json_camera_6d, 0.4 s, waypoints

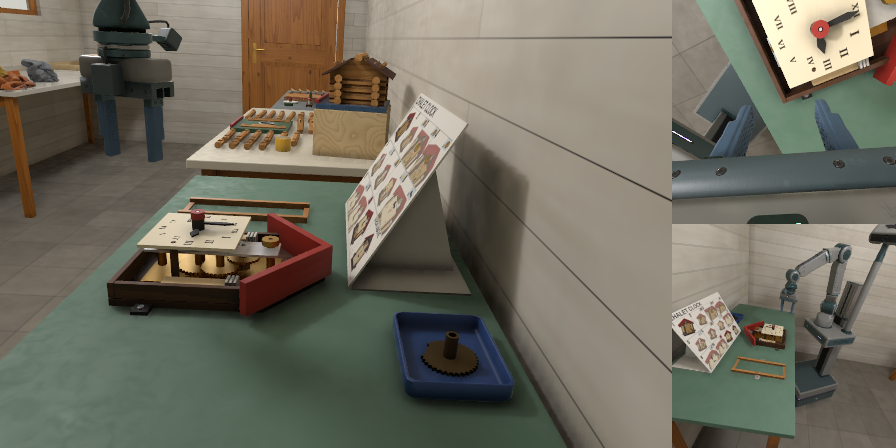R -278 -102 691, -5 94 35, 95 15 -28, 60. Base. Camera 1186, 5 -94 -35
{"arm": {"position": [-0.278, -0.102, 0.691], "rotation": [0.318, -0.316, 0.894, 0.947, 0.155, -0.282], "gripper": 0.060}, "base": [0.000, 0.000, 0.000]}

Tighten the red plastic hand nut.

{"arm": {"position": [-0.282, -0.094, 0.691], "rotation": [0.304, -0.314, 0.900, 0.951, 0.152, -0.269], "gripper": 0.060}, "base": [0.000, 0.000, 0.000]}
